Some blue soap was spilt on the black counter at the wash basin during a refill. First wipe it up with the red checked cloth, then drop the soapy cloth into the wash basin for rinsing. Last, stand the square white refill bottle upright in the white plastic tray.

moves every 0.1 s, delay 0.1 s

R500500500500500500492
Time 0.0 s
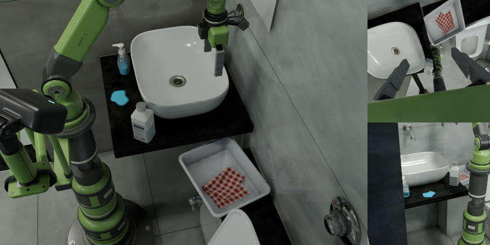C549 R523688479500600500523500403104

R501505496500497500500
R502514489500493500478
R503527480500488500500
R504538474500484500484
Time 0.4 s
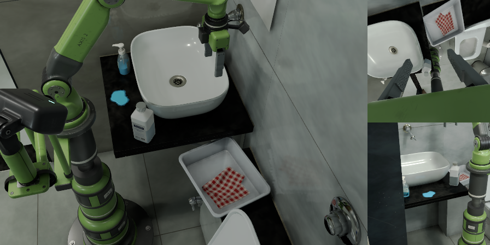C549 R523692477500600500529500404082

R505546470500481500500
R506550469500480500484
R507551471500481500500
R507553473500483500488
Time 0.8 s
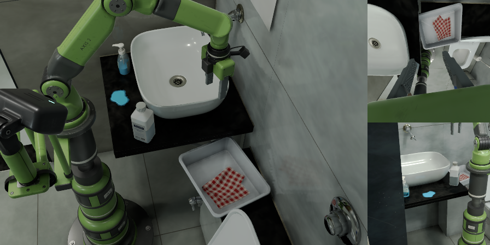C549 R525710465500600500552500415059

R508554475500485500500
R508555477500486499492
R509556480500488499500
R509557483500489499495
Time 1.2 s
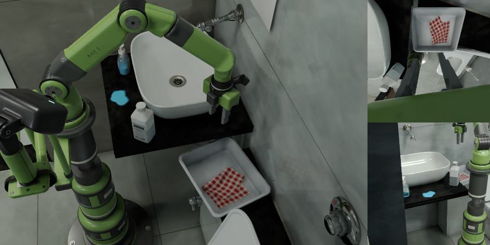C549 R528731456500600501569501427044

R509558485499491500500
R509559488499492500500
R510559490500494500500
R510558491500496499497
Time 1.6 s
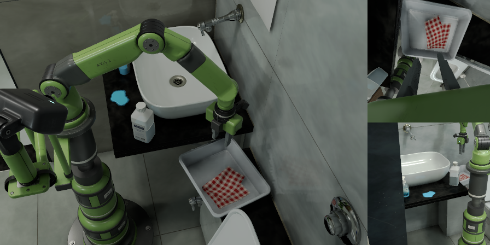C549 R532754450499600500577500436039

R510558494500497499500
R510559496
R510560498
R511560498
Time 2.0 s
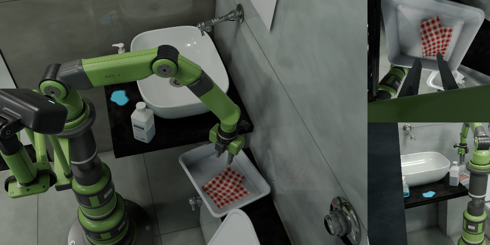C549 R536777448500600500579500439036

R510557499
R510555499
R508546499
R506534499
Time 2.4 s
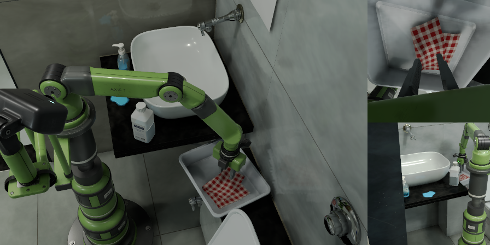C549 R539800448500600500579500439036

R504519499
hold
R501501500
hold
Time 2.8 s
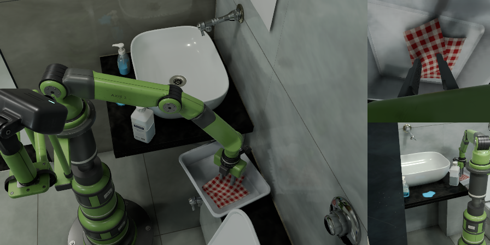C549 R541807447500600500579500439036

hold
R500502501
R497509502500501500500
R495516504
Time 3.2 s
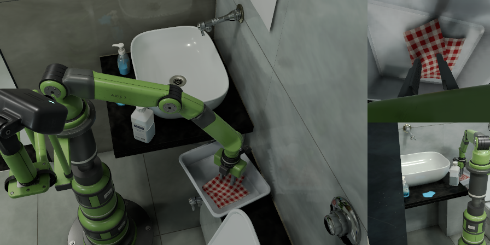C549 R541807448500600500579500439036

R496517503500501500500
R499514502
R500509500
R500506500
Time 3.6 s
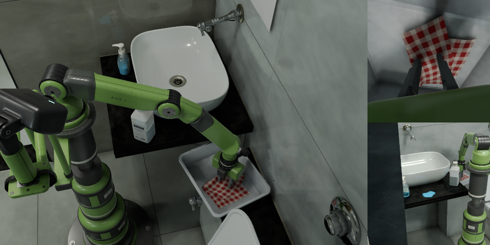C549 R539813449500600500578500438036

R500503500
R499504500
hold
R499503500
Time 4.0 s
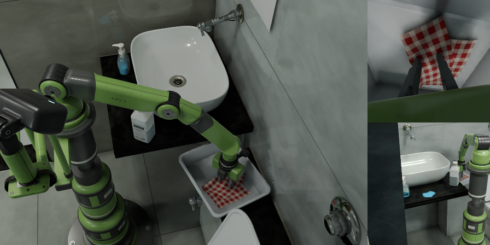C549 R540813449500600500578500438035

hold
hold
R499504500500500500490
R499505500500500500490
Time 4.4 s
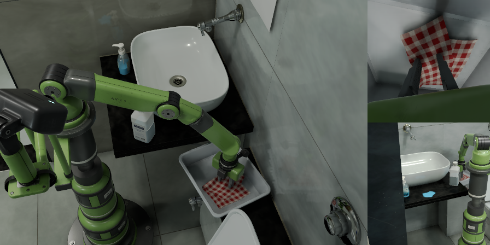C549 R540813449500600500578500438035

R499505500500500500490
R499505500500500500490
R498505500500500500490
R498505500500500500490
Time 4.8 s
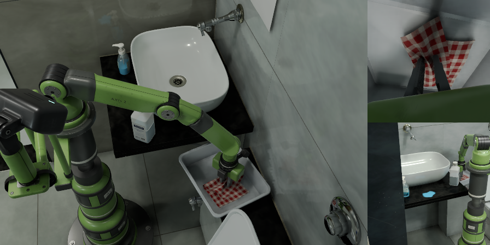C549 R540814449500600500578500438018

R498504500500500501492
R499503500500500501495
hold
hold
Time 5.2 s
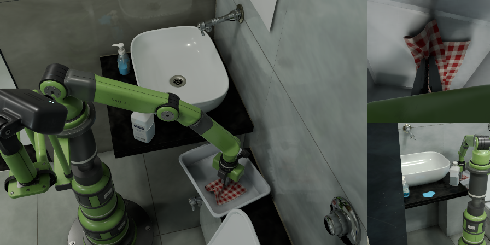C549 R540815449500600500578500438005

hold
hold
hold
hold
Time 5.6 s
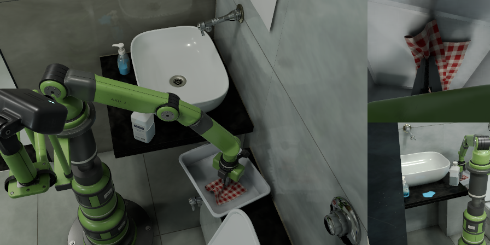C549 R540814449500600500578500438005

hold
hold
hold
hold
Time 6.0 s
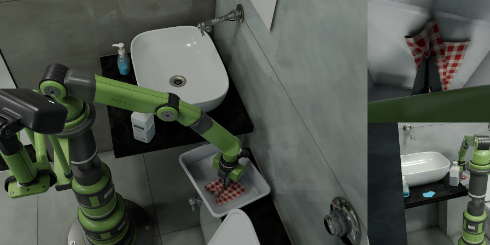C549 R540814449500600500578500438005

hold
hold
hold
hold
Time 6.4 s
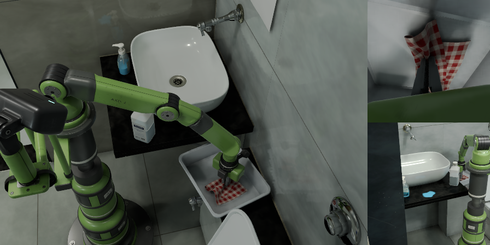C549 R540814449500600500578500438005

hold
hold
hold
hold
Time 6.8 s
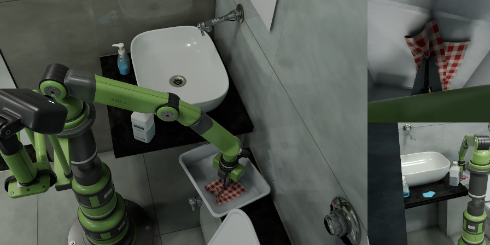C549 R540814449500600500578500438005

hold
hold
hold
hold
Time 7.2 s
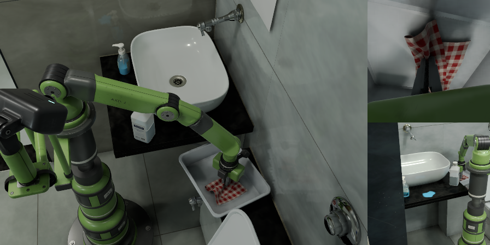C549 R540814449500600500578500438005

hold
hold
hold
hold
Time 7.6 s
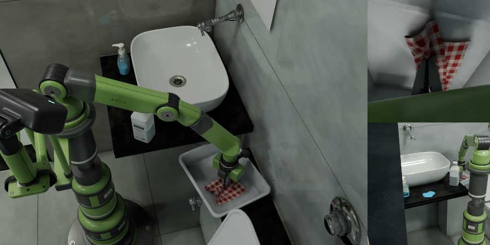C549 R540814449500600500578500438005

hold
hold
hold
hold
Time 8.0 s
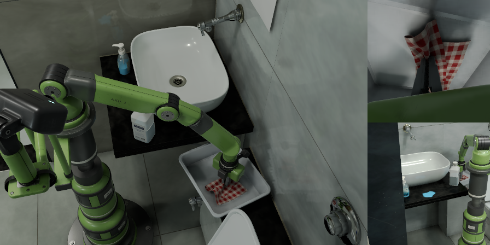C549 R540814449500600500578500438005

hold
hold
hold
hold
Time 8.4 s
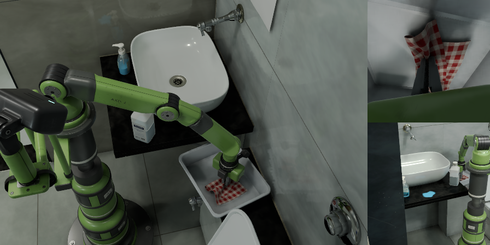C549 R540814449500600500578500438005

hold
hold
hold
hold
